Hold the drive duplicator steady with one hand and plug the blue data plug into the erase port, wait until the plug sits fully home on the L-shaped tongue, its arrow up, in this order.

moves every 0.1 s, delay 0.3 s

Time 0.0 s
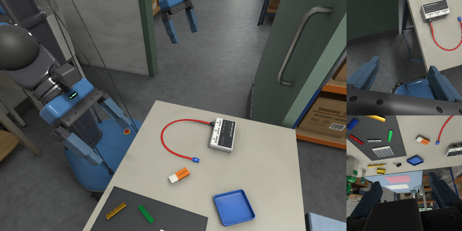C547 R466588308560574470537508593094e376560383 L507585417532591472431502428094e426559475

hold
B503498496
B510494487
B518489477
B524485469
B527484466
B526485468
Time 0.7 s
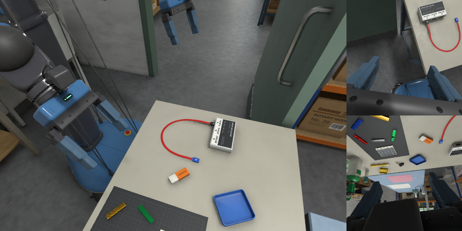C547 R463587302559574467540509591094e377560379 L509585410531590470428502430094e430559469

B520488475
B511493485
hold
hold
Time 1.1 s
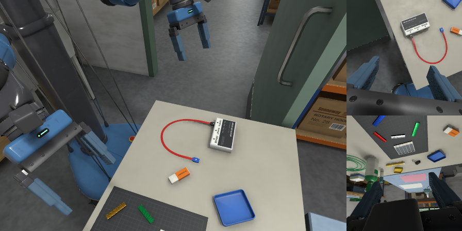C547 R459589282555574462548508587094e379560369 L515586385528591469422502437094e440559454

hold
hold
hold
hold
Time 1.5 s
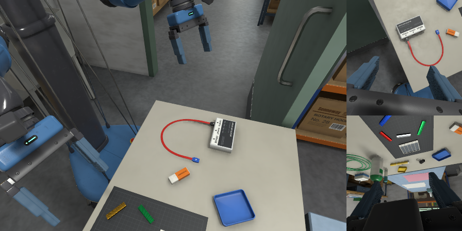C547 R457587283555574461549509587094e379560369 L513585385528590468422502438094e441559453

hold
hold
hold
L499499502
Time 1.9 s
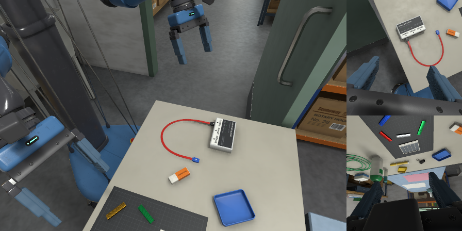C547 R458588282555574462549508587094e379560369 L514586384527591468422502438094e441559453

R503500503497494503460 L501500500500502500500
R508500506491484508460 L504500497501506501500
R511499510486476512460 L506500496501509502500
R513499513485474512500 L507500496501510502500
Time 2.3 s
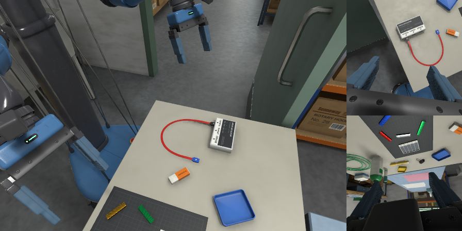C547 R457588283555574462548509587094e379560369 L514585385528591468421502438094e441559453

R514499516485474512500 L508500497501510502500
R514498517485474512460 L509500497500511502500
R515498517485473511464 L510500496499512502500
R516499517485473510500 L511499495499512502500
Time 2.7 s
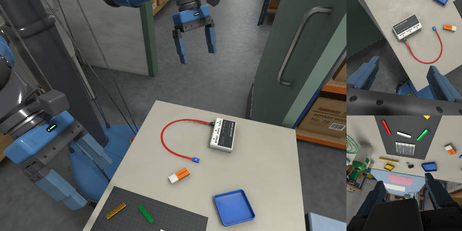C547 R463588289555576466506536593066e380560367 L517586383520592466413500451094e446558450

R517499518485473510500 L512500495499511501500
R518499519485473510500 L513500494499511501500
R518499519485473510500 L513500494498512501500
R518499520485473510500 L514499495498512501500
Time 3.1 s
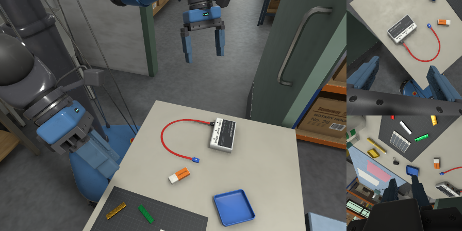C547 R469587295555578470469552579030e380560367 L521585381512592462406498465094e451557447

R519498520484473510500 L514500495497511501500
R519498520484473509500 L514500494497511501500
R518500520485473509500 L513500494496511500500
R518500520485473509500 L513500494496511500500
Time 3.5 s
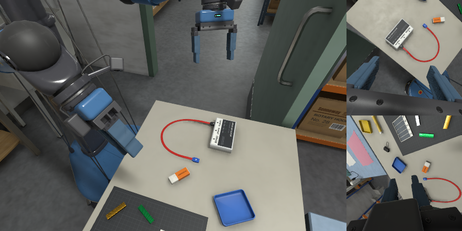C547 R479587305554580474430560539030e383560364 L528586378502591458401495485094e461553444

R519499520485473508500 L513500495496510500500
R518499519485473508500 L512500495496510500500
R517499518485473508500 L511500495496509500500
R517499519485472508500 L510500495495508500500
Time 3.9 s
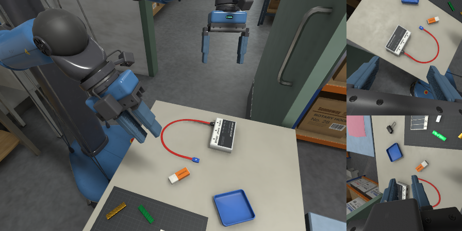C547 R486587313553582477416554499030e386559363 L533586376495588453400494500094e467551442

R516499518485472508500 L510501496495508499500
R516499517485472508500 L509501497495508499500
R515499516485472507500 L508500497495508499500
R514499515485472507500 L507500496495507499500
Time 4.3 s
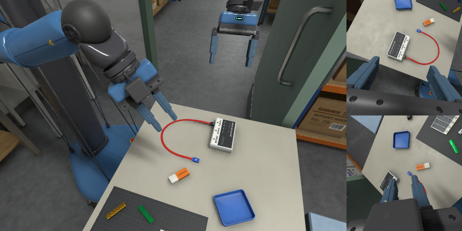C547 R494586322552583480423535447030e392559362 L538587373488585448401495516094e475546440

R512500514485472507500 L506501497495506499500
R511499512485472506500 L506501497495506498500
R508500509488479505500 L504500498496505499500
R504500504494490502500 L502499499
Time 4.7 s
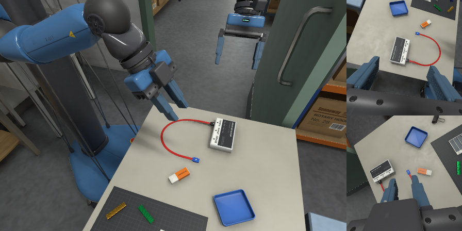C547 R501586328550585482450512414030e397558361 L542587372482581443404498527094e479543439

hold
R499499500 L499500500
hold
hold
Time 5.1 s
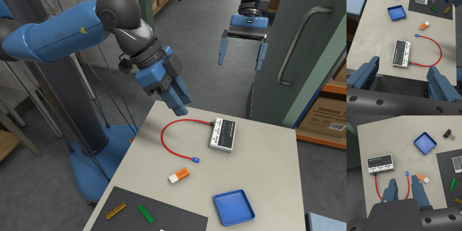C547 R503586331550585483468499405030e399558361 L543587371481579441405500531094e482542439

hold
R500504500e501503500 L500503500e499504500
R500510500e501510500 L500509500e499510500
R499516500e501517500 L500516500e499517500
R500521500e500520500 L500522500e499521500
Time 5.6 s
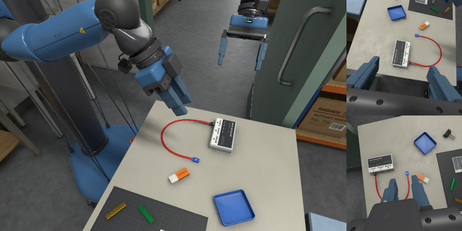C547 R503586331550585483468500405030e399558361 L543587371481579441405500531094e481542439

R500526500e500521500 L500526500e499522500
R500525500e500521500 L500525500e499522500
R500522500e500521500 L500523500e499522500
R500520500e501521500 L500520500e499521500
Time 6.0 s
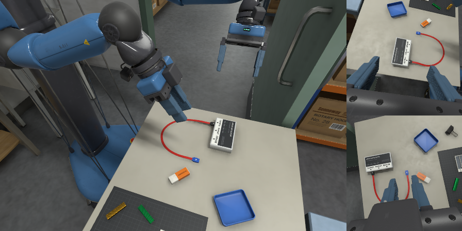C547 R503595331550585483468500405030e399566361 L543596371481579441405500531094e481551439

R499520500e501521500 L499519500e499521500
R499521500e500521500 L500521500e499521500
R500520500e501521500 L500521500e499521500
R500520500e501521500 L500519500e499521500
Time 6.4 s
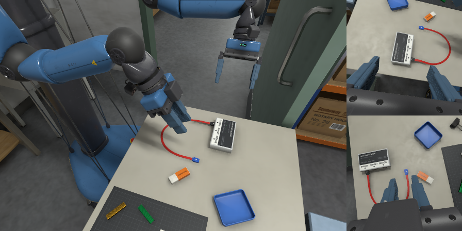C547 R503604331550585483468500405030e399574361 L543605371481579441405500531094e481558439

R500520500e501520500 L500520500e499521500
R500520500e501520500 L500521501e499521500
R500518500e501520500 L500518501e499521500
R499514500e502520499 L499513500e499521500
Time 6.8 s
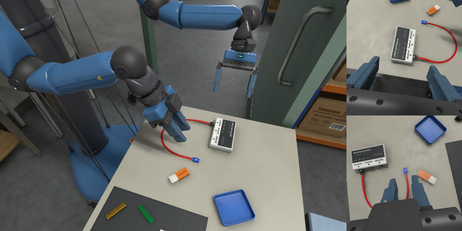C547 R503614331550585483468500405030e399585361 L543615371481579441405500531094e481569439

R499508500e502513500 L499508500e499514500
R500502500
hold
L500500500
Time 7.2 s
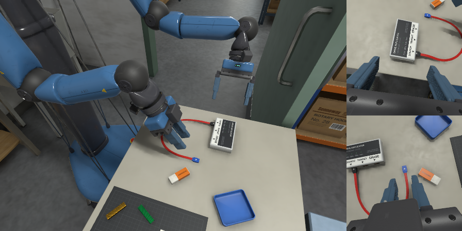C547 R503622331550585483468500405030e399593361 L543622371481579441405500531094e481578439

hold
hold
R505507499503500507500 L500505498
R511512497505500514500 L500510495
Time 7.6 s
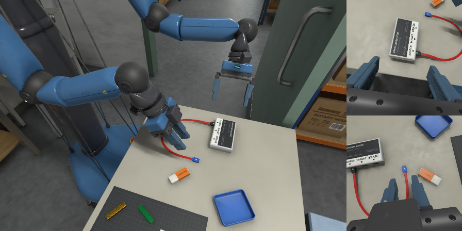C547 R503621331550585483468500405030e399593361 L543622371481579441405500531094e481577439

R512513496505500517500 L500514493
R510514497506500517500 L500517491
R507513498506500517500 L499517490500500499500
R504512499506499518500 L498515491
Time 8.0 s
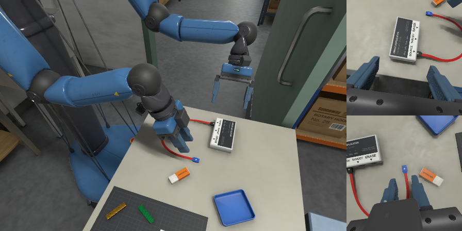C547 R506626330535593488468500405030e411590358 L543626370481579441405500531094e482577438

R502511500506499518500 L497513492
R501511500505500516500 L497512492
R501515500503500510500 L498510493
R501519499502500504500 L498508494
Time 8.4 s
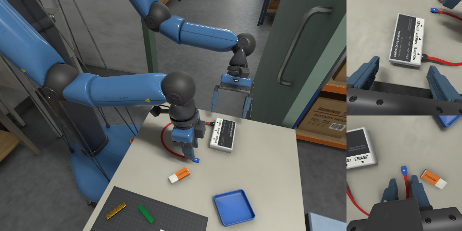C547 R509631329513599496469500405030e423584354 L542633366481579441405500531094e482576436

R501517499501500501500 L498505496
R500511500 L498503497
R500505501
hold
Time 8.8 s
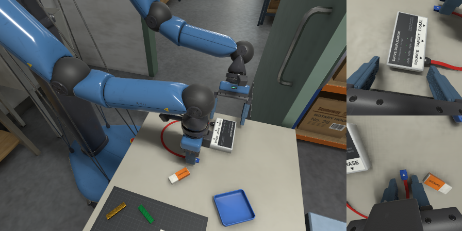C547 R509639329499600501468500405030e433577351 L541637363481579441405500531094e483574434

R500500500 L500500500
hold
L500500500
hold
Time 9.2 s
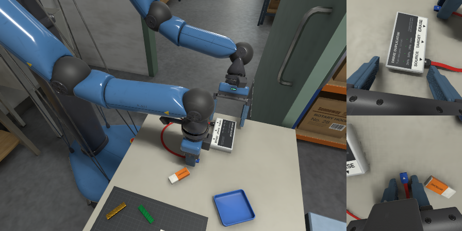C547 R509640329500600501468500405030e433577351 L541638362481579441405500531094e483574434

R500500500500500500470 L500500500500500500466
hold
hold
hold
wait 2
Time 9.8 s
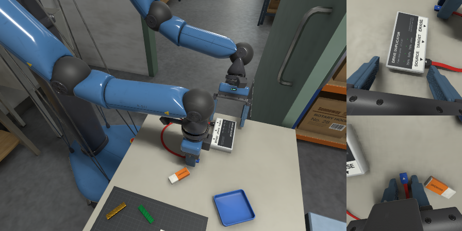C547 R509641329500600501468500405023e433577351 L541638362481579441405500531090e483574434

R500497503
R502491507
R505490514
R508492523499500500500
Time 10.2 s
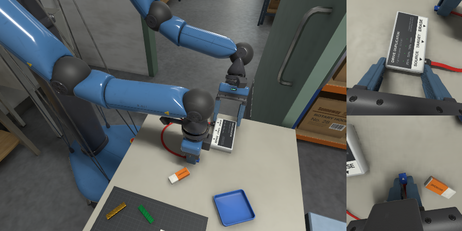C547 R510640329500600501468500405013e433577351 L541638362481579441405500531070e483574434

R510496527
R511499525
R510501521
R509502517
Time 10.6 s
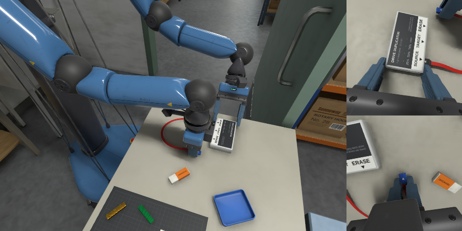C547 R512637335500600500469500405013e434577354 L541638362481579441405500531069e483574434

R508503512
R508502506
R505501503
R502500501
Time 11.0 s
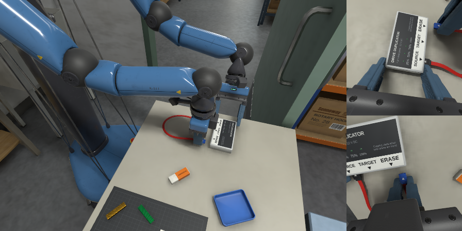C547 R517638345499600499468499405013e438574358 L541638362481579441405500531069e483574434

hold
hold
hold
R500500500
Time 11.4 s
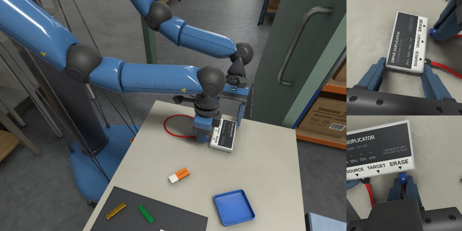C547 R518638346500600500469500405013e440573358 L541638362481579441405500531069e483574434

R501500500
R502500499
R503499499
R502499499
R502500500
R502500499 L499499501501501500500
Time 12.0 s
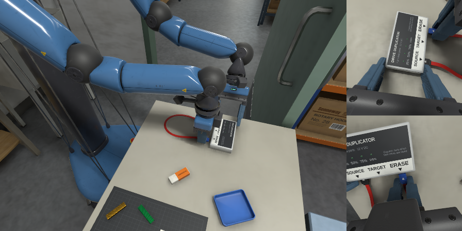C547 R519638346500600500468500405013e441572358 L541638362481579441405500531069e483574434

R503499499
R504499499 L498500501500502501500
R505499498500501499500 L496501501500503501500
R505499498 L495500501501504502500
